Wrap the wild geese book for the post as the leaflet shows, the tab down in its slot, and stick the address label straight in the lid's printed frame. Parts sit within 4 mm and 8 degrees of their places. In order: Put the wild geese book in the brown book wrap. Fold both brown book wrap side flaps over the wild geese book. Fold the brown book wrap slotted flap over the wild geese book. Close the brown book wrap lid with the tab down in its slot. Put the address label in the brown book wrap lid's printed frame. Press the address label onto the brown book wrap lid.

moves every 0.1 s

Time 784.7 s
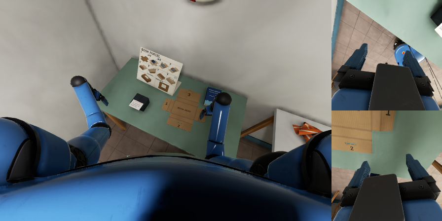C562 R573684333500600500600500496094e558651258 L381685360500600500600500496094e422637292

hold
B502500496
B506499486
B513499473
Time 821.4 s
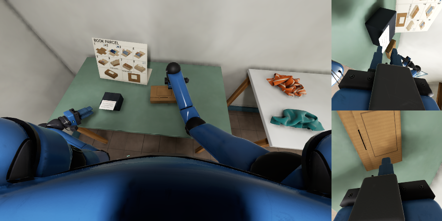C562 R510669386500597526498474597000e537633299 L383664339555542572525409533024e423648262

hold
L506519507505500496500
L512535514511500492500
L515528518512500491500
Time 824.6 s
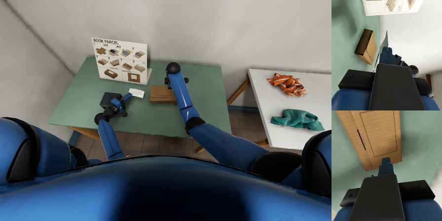C562 R510669386500597525498475597000e536633298 L446659366554513583509401509000e450651246

L549504516503498499500
L548506516502498500500
L547508516502498500500
L547510517502498499500
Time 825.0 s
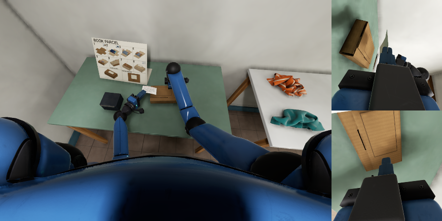C562 R510669386500597525498475597000e537633298 L468662373551509585508400506000e449651244

L547512517502499499500
L545513516501499501500
L540514514500498503500
L531516512498498506500
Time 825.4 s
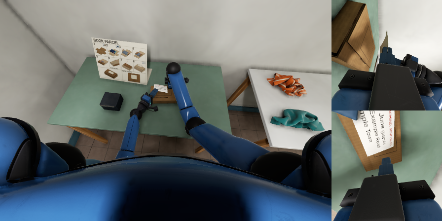C562 R510669386500597525498475597000e537633298 L486667380549510587510401505000e447652249

L521518509496499510500
L511519506495499513500
L504519504494499515500
L501517503493499514500
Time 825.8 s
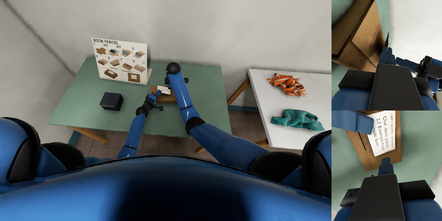C562 R510669386500597525498475597000e537633298 L491675383544526586530405513000e448652254

L499514501494498511500
L499508500497499506500
hold
hold
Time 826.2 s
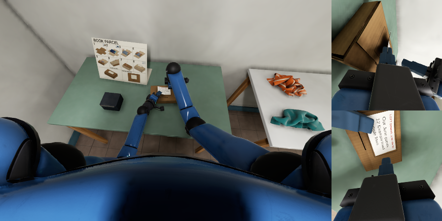C562 R510669386500597525498475597000e537633298 L490678383541532585536409517000e448651255

hold
hold
R492515506496500500500 L500500501
R485530510493500500500 L500500502
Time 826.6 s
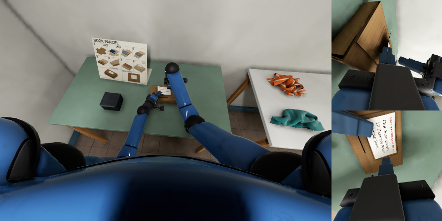C562 R508674388500598521498479598000e536631300 L490678383541532585536408517000e448652255

R489530507493500500500 L500500502
R496523503494500500500 L500500501500500500513
R500515500
R501507499499500500500 L501497499
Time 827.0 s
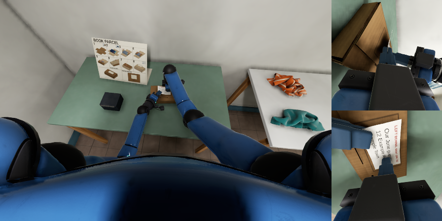C562 R506682389500599515498485599000e534626305 L490678383541532586536408517007e449651255

R501504498 L501496499
L499497498
L495497488
R501503498 L492495475
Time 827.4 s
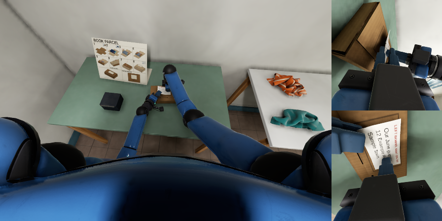C562 R506682389500599514498486599000e534626305 L489677379541532585536409517013e448652253

R501499498500500500500 L489492465
R498495498501500500500 L487486461
R484495499 L487479460
R472498500 L488474462500500500540
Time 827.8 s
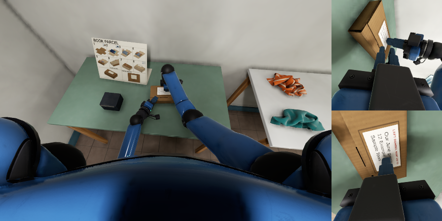C562 R501681389500599515499485599000e532626305 L483669362540533585537409518013e444650236

R478504500 L488470466500500500540
R492508499499500500500 L490470471501500500540
R500506500 L495481483500500500540
L499494495500500500540
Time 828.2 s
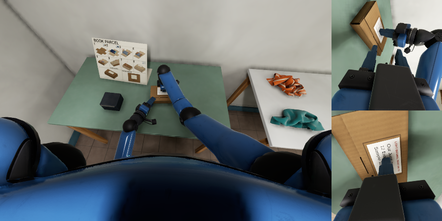C562 R498682389500599515499485599000e529623307 L480659352540533586537409517055e443647224

R500500500500500500500 L500500502500500500540
R498495500501500500500 L500501502500500500532
R485495500
R473497499
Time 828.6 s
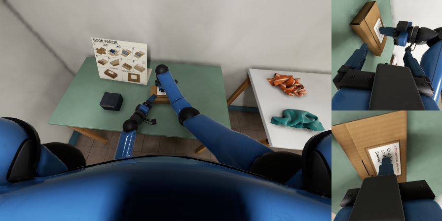C562 R493681388500599516499484599000e528623306 L480659352540533586537409517094e443647223

R480502499499500500500
R494508499
R500507500499500500500
R501502500500500500500
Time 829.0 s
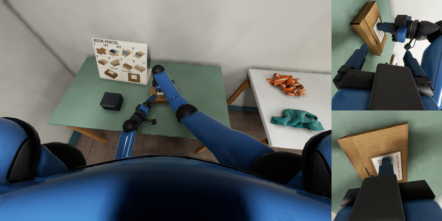C562 R490682389500599514499486599000e525619309 L480659352540532586537409517094e443647224

R500488500503500500500
R503472499506500500540
R515463495509500500540
R527463489509500500540
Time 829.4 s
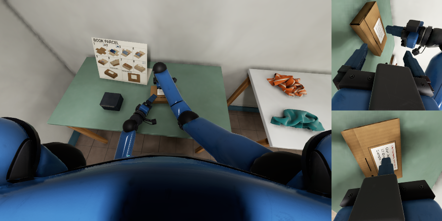C562 R494670387500597525499475597006e528626303 L480660352540532586537409517094e443647223

R522476491505500500540
R509492497502500500540
R502500500500500500540
R500501501499500499540
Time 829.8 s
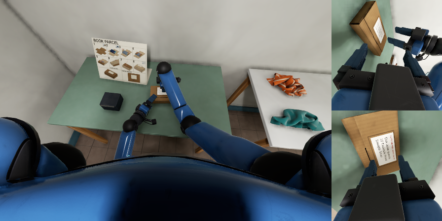C562 R498666385499596528499472596064e531630299 L480659352540532586537409517094e443647223

R500499500500500499537
R500499499
hold
hold
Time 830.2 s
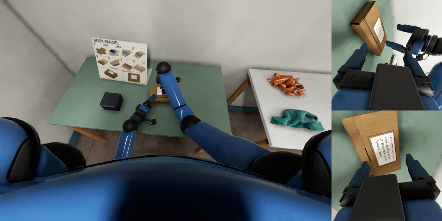C562 R498666385500596528498472596094e530630299 L480659352540532586537409517094e443647223

hold
hold
hold
hold
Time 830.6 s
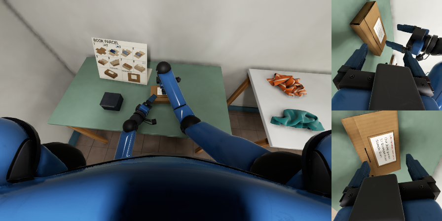C562 R498666385500596528498472596094e531630299 L480659352540532586537409517094e443647223

hold
hold
hold
hold
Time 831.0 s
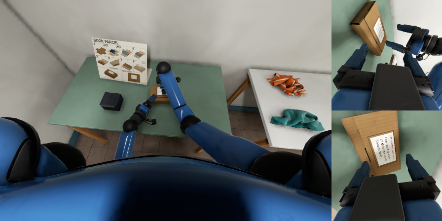C562 R498666385500596528498472596094e530630299 L480659352540532586537409517094e443647223

hold
hold
hold
hold
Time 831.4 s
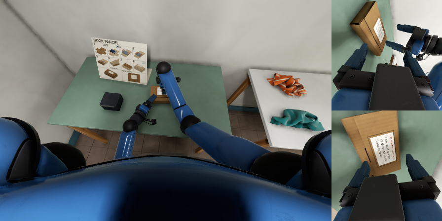C562 R498666385500596528498472596094e530630299 L480659352540532586537409517094e443647223

done
